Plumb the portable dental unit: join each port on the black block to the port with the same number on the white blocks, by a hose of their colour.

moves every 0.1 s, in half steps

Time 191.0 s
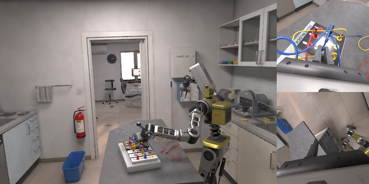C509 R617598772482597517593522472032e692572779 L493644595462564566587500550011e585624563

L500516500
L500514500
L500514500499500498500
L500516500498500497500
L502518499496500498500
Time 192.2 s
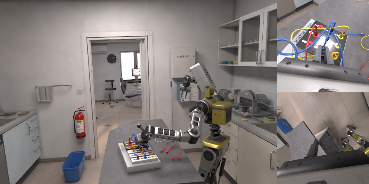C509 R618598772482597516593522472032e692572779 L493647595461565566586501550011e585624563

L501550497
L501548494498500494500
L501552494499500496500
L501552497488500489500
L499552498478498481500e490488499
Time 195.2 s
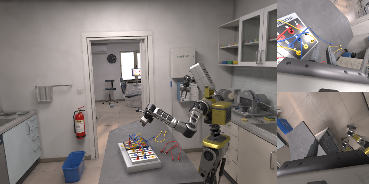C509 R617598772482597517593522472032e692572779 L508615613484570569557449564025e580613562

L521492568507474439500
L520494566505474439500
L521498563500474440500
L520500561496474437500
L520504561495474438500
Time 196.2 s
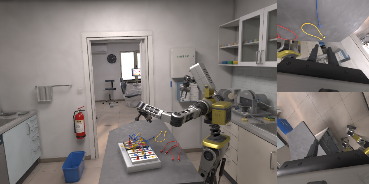C509 R617598772482597517593522472032e692572779 L520621649533570564452454575030e561597572

L521554563482478452500
L519572560482480459500
L516584556482484466500
L516592552484486470500
Re500500500 L516594549485488474500e467496544
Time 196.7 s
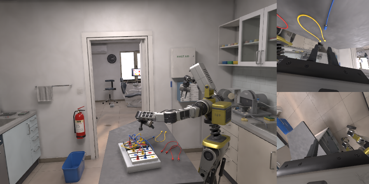C509 R617598772482597517593522472032e692572779 L525643665548566559429489570030e552595582

L512588540489490481500
L507574529491492487500
L507558517494496492500
L504538509498498497500
L501520502
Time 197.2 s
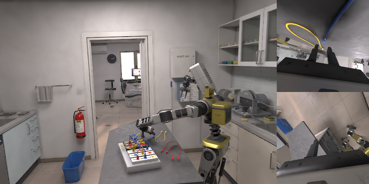C509 R617598772482597517593522472032e692572779 L527659671551564557426500567030e546597591

hold
L500500500500500500500
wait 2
L499510503
L499520503
L501524502
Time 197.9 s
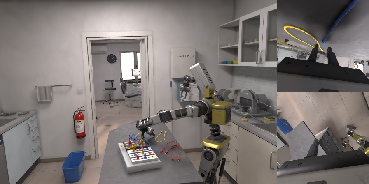C509 R617598772482597517593522472032e692572779 L527662671551564557426500567030e545598592

L500526500
L500520500
L500512500
L500506500
hold
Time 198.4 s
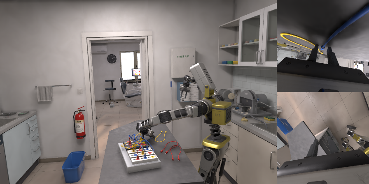C509 R617598772482597517593522472032e692572779 L527666671551564557426500567030e545599594

hold
L500502500500500500470
hold
hold
hold
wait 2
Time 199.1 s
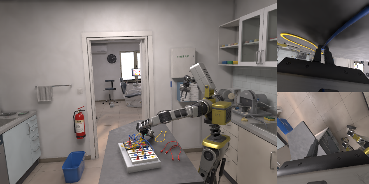C509 R617598772482597517593522472032e692572779 L527666671551564557426500567011e545599594

L500480500
L499454498
L494424484503502508500
L490408468507506514500
L484408451510510522500
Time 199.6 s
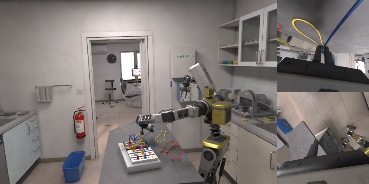C509 R617598772482597517593522472032e692572779 L525648666547566558428491569011e549596586

L480416439513514530500
L477422431513516534500
L478428428512518535500
L476440425511520538500
L474452421511520541500
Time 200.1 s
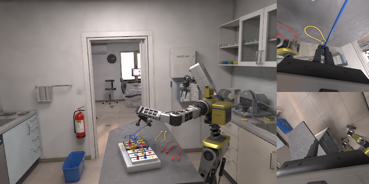C509 R617598772482597516593522472032e692572779 L519629646532573560449460576011e559597574

L471462418510520544500
L473470417509522545500
L473478417507524546500
L472486415504524548500e528520481
L472492415502524549500e531526482
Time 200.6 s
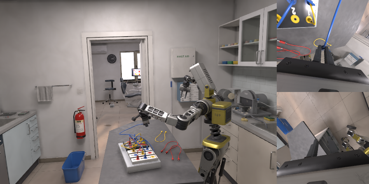C509 R617598772482597516593522472032e692572779 L511622623511579560489441580011e568601566

L472496415499524549500
L472500415496524548500
L472502415495526549500
L471502414494526548500
L471506414491526547500
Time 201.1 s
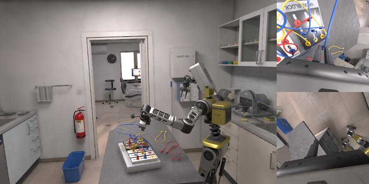C509 R617598772482597517593522472032e692572779 L503622598488581558534449579011e576605562

L471510411488524547500
L471512411487524545500e511512495
L470516409485524542500e504512499
L467522409484524540500
L470534409484522537500
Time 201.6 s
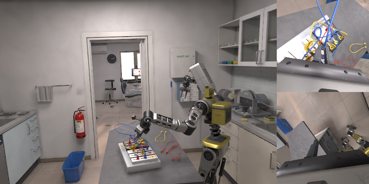C509 R617598772482597517593522472032e692572779 L495627573468579552567480571011e578608561

L471542414485520534500
L476550429486514526500
L483552449489510519500
L489546469493506512500
L494536487496504505500
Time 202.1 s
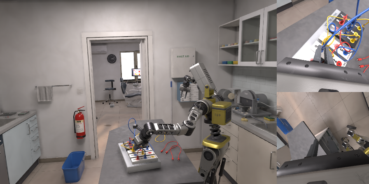C509 R617598772482597517593522472032e692572779 L490640558459576549576500565011e577609562

L498520497
hold
hold
hold
hold
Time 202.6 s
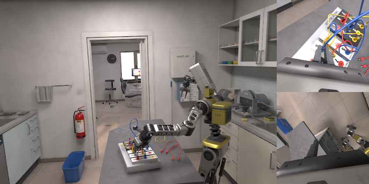C509 R617598772482597517593522472032e692572779 L490642558459577549577500564011e577609562

hold
hold
L498512501
L498520501
L500520500
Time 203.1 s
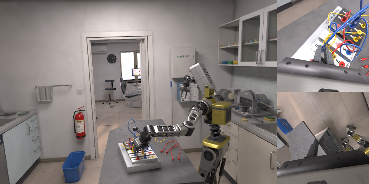C509 R617598772482597517593522472032e692572779 L490644558459577549577500564011e577610563

L500516500
L500514500
L500514500499500498500
L500514500
L500516500498500497500
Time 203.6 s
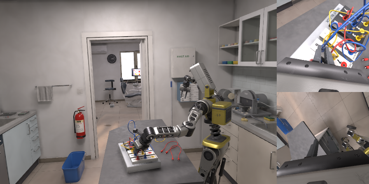C509 R618598772482597517593522472032e692572779 L490647558459577549577501564011e577611563

hold
L502514499
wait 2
L502524499498500497500
L501534497497500495500
L501540497496500493500
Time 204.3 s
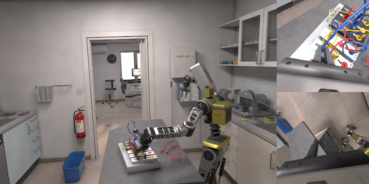C509 R618598772482597516593522472032e692572779 L490647558458577548577501564011e577611563

L502546496
L502544496499500496500
L504548495501500497500
L502548496492500488500
L501548497483500478500
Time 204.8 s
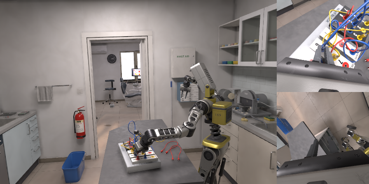C509 R618599772481597516593523472032e692572779 L490648558457575549577502564011e577612563

L501548497486500483500
L502548496496500493500
hold
hold
L501532497497500492500
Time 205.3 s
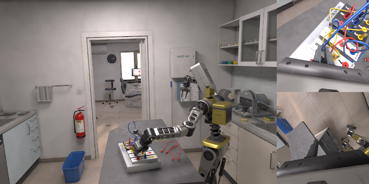C509 R619599772481597516593523472032e692572779 L490648558458577548577502564011e577611563

L499518498501500494500
L498506501502500496500
L498496501502500499500
L498494501
hold
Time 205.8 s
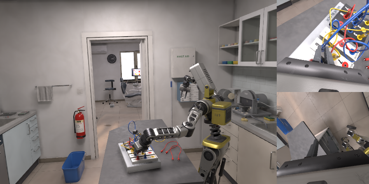C509 R617598772482597517593522472032e692572779 L490648558459577549577500564011e577611563

hold
hold
hold
hold
hold
L498494501501498502512
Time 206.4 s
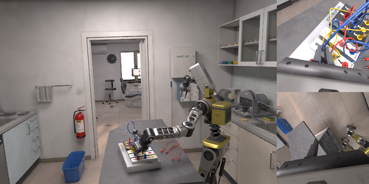C509 R617598772482597517593522472032e692572779 L490648558459577549577500564011e577611563

hold
L500496500501500502500
hold
L506492494
L514472486
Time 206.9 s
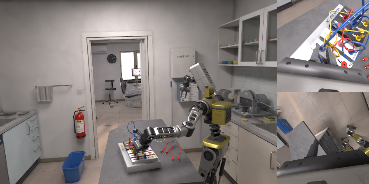C509 R617598772482597517593522472032e692572779 L490645557458576550577500564023e577611563

L525444480
L533416480500502500500
L540408509500506500500e521490488
L545422559499510498500e534510487
L548440593499512498500e540522488
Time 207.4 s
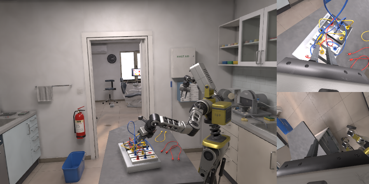C509 R617598772482597517593522472032e692572779 L501625563461577551580500560023e583609559

L547452608499516498500
L544462615499518498503
L542472619502522499500
L540478620503526498500
L536484621503528498500e484504506
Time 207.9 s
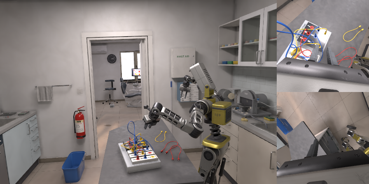C509 R617598772482597517593522472032e692571779 L513616594473578557590500544026e589612558

L534490622503530498500e478502507
L531492621503532498500e472496509
L530496620505534497500
L528498621506534498500
L530502620508534497500
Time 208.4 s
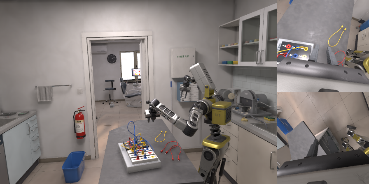C509 R617598772482597517593522472032e692572779 L521614627492576564599497515026e581610561

L533506617508532497500
L534514615509530499503
L537520615509530499500e458482521
L542528612509528499500e458482524
L545536610510526501500e461478524
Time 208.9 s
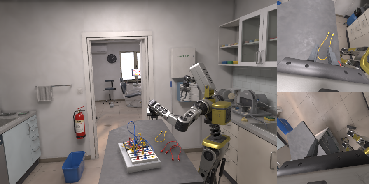C509 R617599772482597517593522472032e692572779 L532620658512571569599496487029e569603566

L549548605508522502500
L552558598508520502500
L556566590508518502500
L560574585507514500500
L558580579506512501500
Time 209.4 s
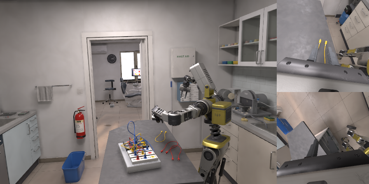C509 R617598772482597517593522472032e692572779 L547637684524567570595498470029e558597575

L556584576506510501500
L552582566506508501500
L541574554506508501500e459494564
L527562537
L515548522501502502500
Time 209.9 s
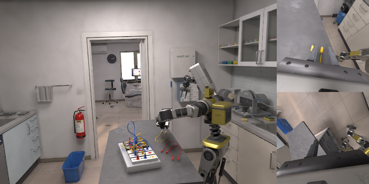C509 R617599772482597517593522472032e692572779 L559657698529564571593499463029e546595591

L508530509
L501512502
hold
hold
L500500500
L500506500
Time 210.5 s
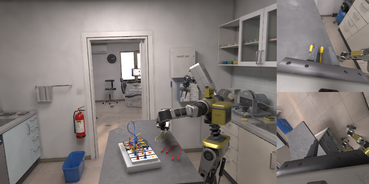C509 R617598772482597517593522472032e692572779 L559659699528564571593500463029e545595593

L500516500500496500500
L500524500500494500500
L500526500
L499524498500498500500
L500516500
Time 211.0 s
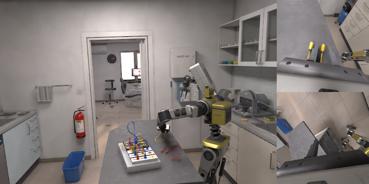C509 R617598772482597517593522472032e692572779 L559666699526564572594500466029e544597595

L500508500
L500504500
hold
hold
L500502500500500500471
hold
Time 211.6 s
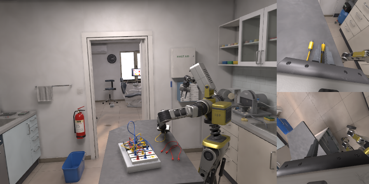C509 R617598772482597517593522472032e692572779 L559666699526564572594500466011e544597595

hold
hold
hold
hold
L499478498
L496450498
